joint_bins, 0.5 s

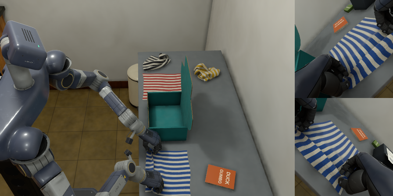R joints 43 57 -110 98 19 -58 67, 474 -80 814, 1 1 -100, 98 22 1, 6, tips 15 38 123, 22 59 125, 4 59 125, -13 61 122, -28 61 109. L joints 53 49 -106 99 18 -58 52, 477 112 815, 1 -1 -100, -98 20 -1, 8, tips 15 -36 124, 21 -60 125, 4 -58 124, -12 -60 122, -28 -61 109. Torso joints 610. Base. Camera 443 -788 2044, 1 72 -69, 100 -2 0

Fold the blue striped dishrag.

131 127 126 132 125 126 129 119 128 117 128 127 136 128 129 136 128 128 131 128 128 133 128 132 127 125 132 126 126 129 100 128 133 128 128 122 127 128 122 128 128 126 128 128 124 128 128 128 128 128
